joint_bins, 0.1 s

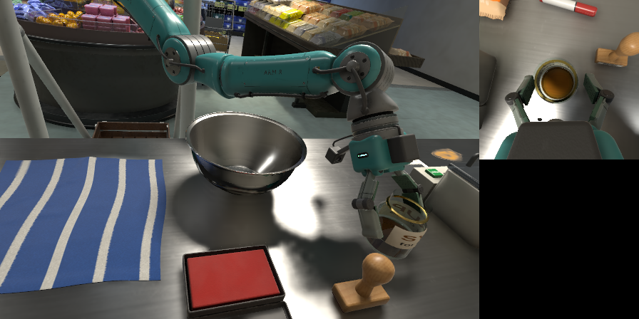R joints -35 55 53 -16 -70 24, 1090 478 950, 65 13 -75, 20 -98 0, 86. Camera 1292 150 1213, -79 28 -54, 25 96 14

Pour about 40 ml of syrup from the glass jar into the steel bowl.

128 128 128 128 129 128 228
